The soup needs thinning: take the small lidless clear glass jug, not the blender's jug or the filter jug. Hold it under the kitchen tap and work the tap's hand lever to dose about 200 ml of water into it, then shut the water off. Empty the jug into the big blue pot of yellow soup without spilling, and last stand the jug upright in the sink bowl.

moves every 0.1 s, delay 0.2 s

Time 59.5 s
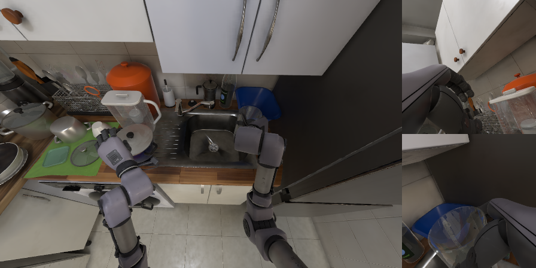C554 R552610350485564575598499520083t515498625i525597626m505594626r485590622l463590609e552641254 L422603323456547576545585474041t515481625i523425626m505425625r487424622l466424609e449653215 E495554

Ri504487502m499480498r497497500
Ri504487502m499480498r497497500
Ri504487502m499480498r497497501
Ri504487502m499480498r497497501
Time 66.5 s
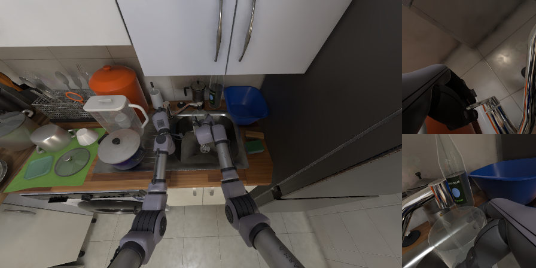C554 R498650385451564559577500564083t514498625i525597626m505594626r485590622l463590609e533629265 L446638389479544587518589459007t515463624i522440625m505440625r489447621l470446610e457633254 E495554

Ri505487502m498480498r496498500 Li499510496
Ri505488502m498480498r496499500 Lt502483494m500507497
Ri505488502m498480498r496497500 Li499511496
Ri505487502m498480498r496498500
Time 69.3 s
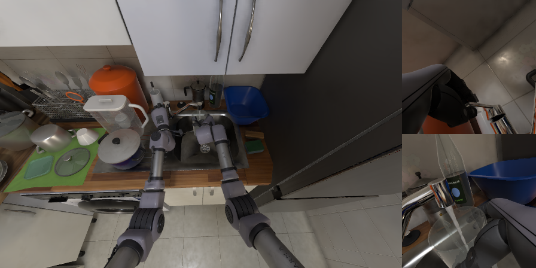C554 R498650385451564559577500564083t515498625i525597626m505594626r485590622l463590609e533629265 L446632390479544587518590459003t515459624i521442625m505441625r489446622l470445610e455632256 E495554

Ri505487502m498480498r496498500
Ri505487502m498480498r496497500
Ri505487502m498480498r496497500
Ri505487502m498480498r496497500
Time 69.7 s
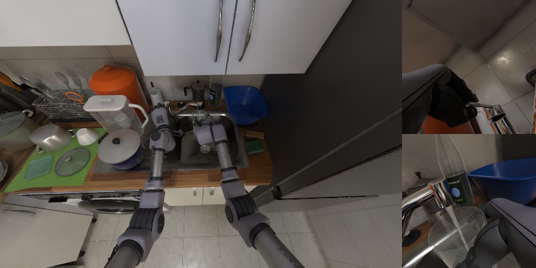C554 R498650385451564559577500564083t515498625i525597626m505594626r485590622l463590609e533629265 L446632390479544587518590459003t515459624i521442625m505441625r489446622l470445610e455632256 E495554

Ri505487502m498480498r496497500
Ri505487502m498480498r496497501
Ri505487502m498480498r496497501
Ri505487502m498480498r496497500
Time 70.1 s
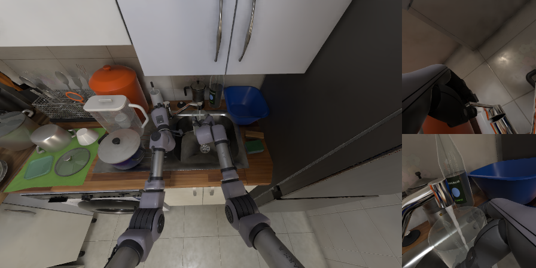C554 R498650385451564559577500564083t515498625i525597626m505594626r485590622l463590609e533629265 L446632390479544587518590459003t515459624i521442625m505441625r489446622l470445610e455632256 E495554

Ri505487502m498480498r496499500
Ri505487502m498480498r496499500
Ri505487502m498480498r496497500
Ri505487502m498480498r496498500
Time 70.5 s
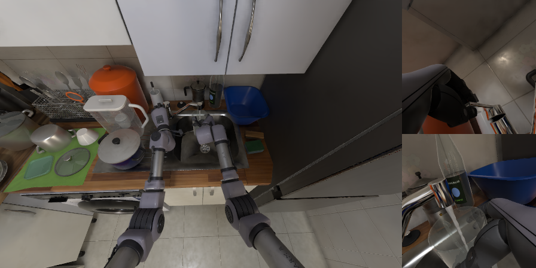C554 R498650385451564559577500564083t515498625i525597626m505594626r485590622l463590609e533629265 L446632390479544587518590459003t515459624i521442625m505441625r489446622l470445610e455632256 E495554

Ri505487502m498480498r496498500
Ri505487502m498480498r496497500
Ri505487502m498480498r496497500
Ri505487502m498480498r496497500
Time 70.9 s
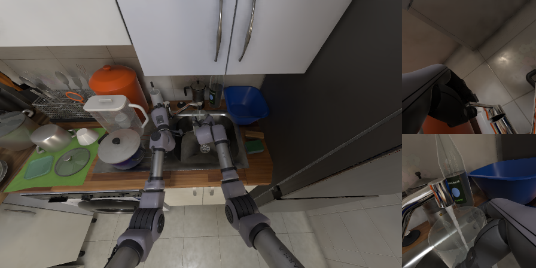C554 R498650385451564559577500564083t515498625i525597626m505594626r485590622l463590609e533629265 L446632390479544587518590459003t515459624i521442625m505441625r489446622l470445610e455632256 E495554

Ri505487502m498480498r496497500
Ri505487502m498480498r496497501 Lm500508496
Ri505487502m498480498r496497501
Ri505487502m498480498r496497500
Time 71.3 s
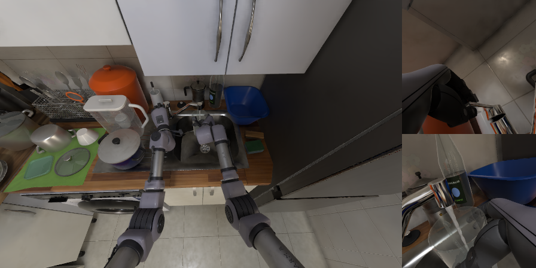C554 R498650385451564559577500564083t515498625i525597626m505594626r485590622l463590609e533629265 L446632390479544587518590459003t515459624i521442625m505441625r489446622l470445610e455632256 E495554

Ri505487502m498480498r496498500
Ri505487502m498480498r496499500
Ri505487502m498480498r496497500
Ri505487502m498480498r496498500
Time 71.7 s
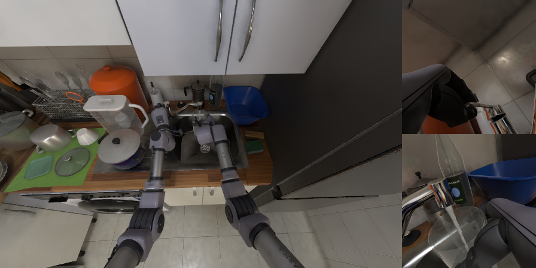C554 R498650385451564559577500564083t515498625i525597626m505594626r485590622l463590609e533629265 L446632390479544587518590459003t515459624i521442625m505441625r489446622l470445610e455632256 E495554

Ri505487502m498480498r496498500
Ri505487502m498480498r496497500
Ri505487502m498480498r496497500
Ri505487502m498480498r496497500
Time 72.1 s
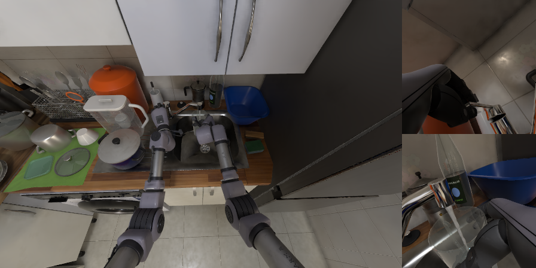C554 R498650385451564559577500564083t514498625i525597626m505594626r485590622l463590609e533629265 L446632390479544587518590459003t515460624i521442625m505441625r489446622l470445610e455632256 E495554

Ri505487502m498480498r496497500
Ri505487502m498480498r496497501
Ri505487502m498480498r496497501
Ri505487502m498480498r496497500
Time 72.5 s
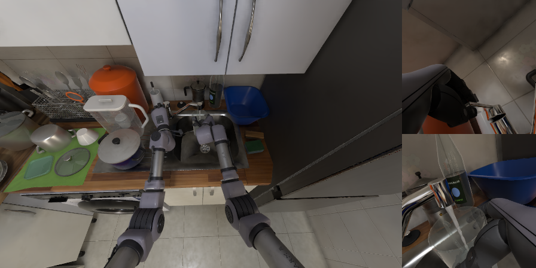C554 R498650385451564559577500564083t514498625i525597626m505594626r485590622l463590609e533629265 L446632390479544587518590459003t515459624i521442625m505441625r489446622l470445610e455632256 E495554

Ri505487502m498480498r496498500
Ri505487502m498480498r496498500
Ri505487502m498480498r496497500
Ri505487502m498480498r496497500 L500500501
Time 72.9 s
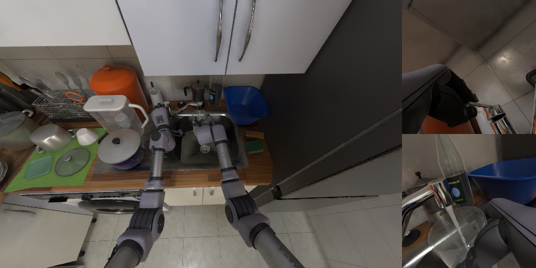C554 R498650385451564559577500564083t514498625i525597626m505594626r485590622l463590609e533629265 L446632390479544587518590459003t515459624i521442625m505441625r489446622l470445610e455632256 E495554

Ri505487502m498480498r496497500 L500505499
Ri505487502m498480498r496497500 L500513497
Ri505487502m498480498r496497500 L500520496t502485494
Ri505487502m498480498r496497500 L500523497
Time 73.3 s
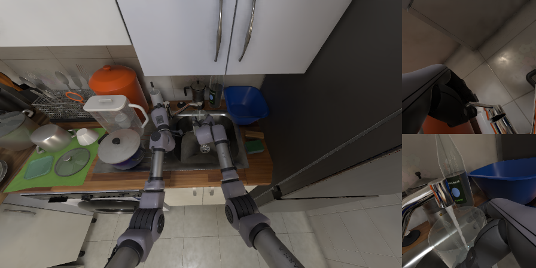C554 R498650385451564559577500564083t514498625i525597626m505594626r485590622l463590609e533629265 L446633390479544587518590459002t515459624i521441625m505441625r489446622l470445610e455632256 E495554

Ri505487502m498480498r496497500 L500517500
Ri505487502m498480498r496497501
Ri505487502m498480498r496497501 L501507502
Ri505487502m498480498r496497500
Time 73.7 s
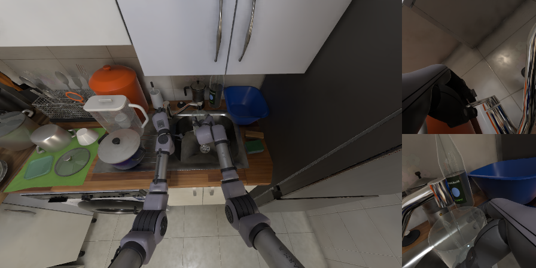C554 R498650385451564559577500564083t514498625i525597626m505594626r485590622l463590609e533629265 L446638388479543588518590460004t515460624i522440625m505441624r489446622l470445610e458633255 E495554

Ri505487502m498480498r496498500
Ri505487502m498480498r496498500
Ri505487502m498480498r496497500
Ri505487502m498480498r496497500
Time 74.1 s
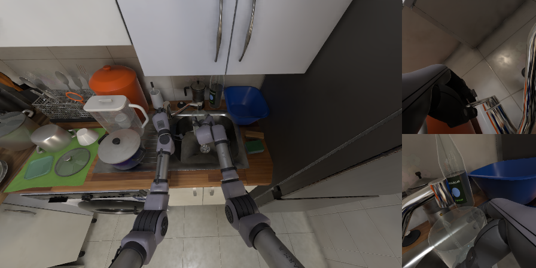C554 R498650385451564559577500564083t514498625i525597626m505594626r485590622l463590609e534629265 L446638388479543588518590461004t515460624i522440625m505441624r489446622l470445610e458633254 E495554

Rt504530501i505487502m498480498r496497500 Lt502482493i499512496
Ri505487502m498480498r496497500 L500506502t504472486i499517493m500511495
Ri505487502m498480498r496497500 Lt503474488i499516494m500509496
Ri505487502m498480498r496497500 Lt501489496i500506498m500504498
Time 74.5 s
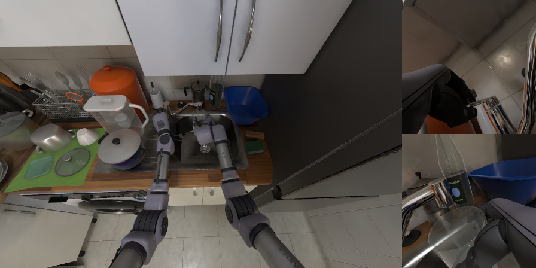C554 R498650385451564559577500564083t514498625i525597626m505594626r485590622l463590609e534629265 L446638388479543588518590461004t515460624i522440625m505441624r489446622l470445610e458633254 E495554

Ri505487502m498480498r496497500 Lt500501500i500500501m500499500
Ri505487502m498480498r496497501 Lt500501500i500499500r500499500l500499500
Rt503530501i505487502m498480498r496497501 Lt500501500m500499500r500498500
Ri505487502m498480498r496497500 Lt500502500i500501499l500498500
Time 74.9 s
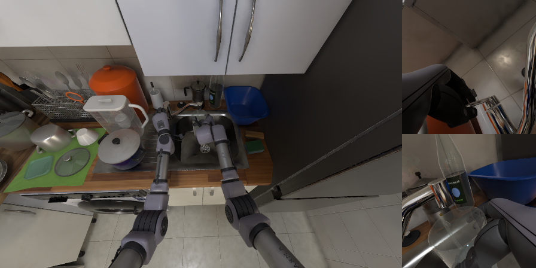C554 R498650385451564559577500564083t515498625i525597626m505594626r485590622l463590609e533629265 L446639388479543588518590460006t515461624i522438626m505440625r489446622l470445610e458633255 E495554

Ri505487502m498480498r496499500 L501504502t500503500i500500499m500498500r500497500l499497500
Ri506487502m498480498r496499500 Lt500508500i500496500m500494500r499493500l499495500
Ri506487502m498480498r496497500 Lt500512500i501491500m500489500r499489500l498490500
Ri506487502m498480498r496498500 Lt500514500i501487500m500486500r499486500l497486500
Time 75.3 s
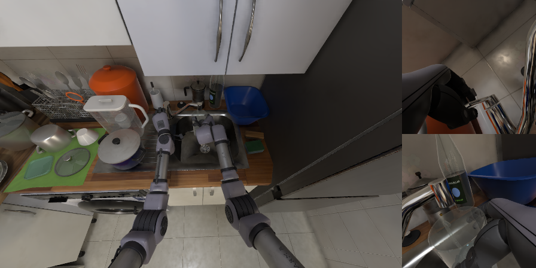C554 R498650385451564559577500564083t515498625i525597626m505594626r485590622l463590609e534629265 L446639389479543588518590460010t515462624i522436625m505438625r488444622l470443610e458633255 E495554

Ri506487502m498480498r496497500 Lt500513500i501485499m500485500r499491500l498488500
Ri506487502m498480498r496497500 Li501493500m500494500r499491500l498491500
Ri506487502m498480498r496497500 Li500500501m500500501l499495500
Ri506487502m498480498r496497500 Li500505500m500504500
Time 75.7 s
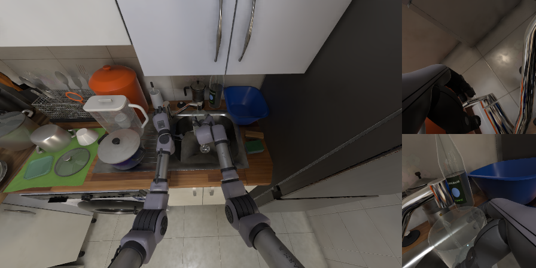C554 R498650385451564559577500564083t515498625i525597626m505594626r485590622l463590609e533629265 L446640389479544587518590459038t515477624i523423625m505423625r487430622l467429610e458632255 E495554

R501498500i506487502m498480498r496497500 L500500500i500505500m500503500
R505497492i506487502m498480498r496497501 L501500493m500502500
R512496481t502530501i506487502m498480498r496497501 L503499484
R520496469i506487502m498480498r496497500 L504499472
